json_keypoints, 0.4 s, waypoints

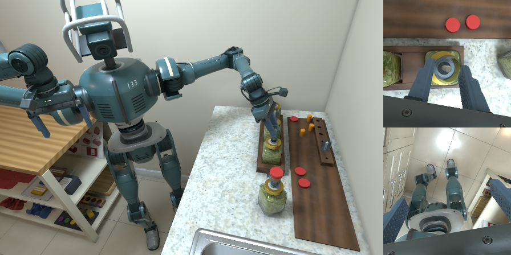R 320 -147 396, 0 0 -100, 0 -100 0, 110. L 365 535 193, 33 33 -88, 70 -72 -1, 33. Base. Camera 937 92 761, -77 16 -61, 29 95 -11
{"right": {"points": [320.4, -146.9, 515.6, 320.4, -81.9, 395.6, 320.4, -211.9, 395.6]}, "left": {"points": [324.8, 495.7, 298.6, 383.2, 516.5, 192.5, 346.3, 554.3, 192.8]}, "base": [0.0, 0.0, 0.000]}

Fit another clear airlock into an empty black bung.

{"right": {"points": [320.6, -146.9, 515.6, 320.6, -81.9, 395.6, 320.6, -211.9, 395.6]}, "left": {"points": [325.0, 495.9, 290.4, 379.3, 520.5, 184.2, 350.0, 550.4, 184.3]}, "base": [-0.5, -0.8, 0.000]}
